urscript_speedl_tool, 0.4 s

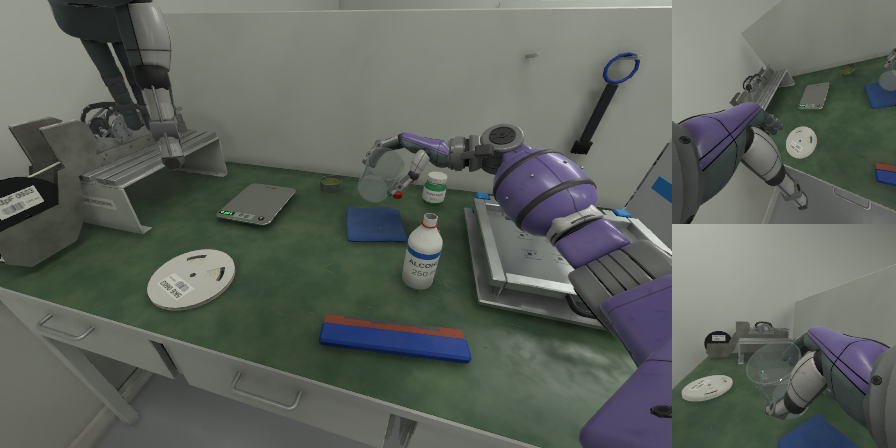R 93 255 547, -74 67 -8, -54 -51 67, 68, tips 16 5 124, 21 88 125, 4 89 125, -12 85 122. L -155 80 261, 0 100 0, 49 0 -87, 96, tips 15 12 123, 21 -106 124, 4 -106 125, -13 -107 122. Camera 465, 0 57 82, 100 0 0

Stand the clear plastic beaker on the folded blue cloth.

speedl(in_tool([-0.053, 0.052, 0.010, 0.02, -0.06, 0.71]), a=5) # right
rq_move(114) # right
set_thumb([0.000, 0.000, 0.000]) # right
set_index([0.000, 0.000, 0.000]) # right
set_middle([0.000, 0.000, 0.000]) # right
set_ring([0.000, 0.000, 0.000]) # right
speedl(in_tool([0.000, 0.000, 0.000, 0.00, 0.00, 0.00]), a=5) # left
rq_move(0) # left
set_thumb([0.000, 0.000, 0.000]) # left
set_index([0.000, 0.000, 0.000]) # left
set_middle([0.000, 0.000, 0.000]) # left
set_ring([0.000, 0.000, 0.000]) # left
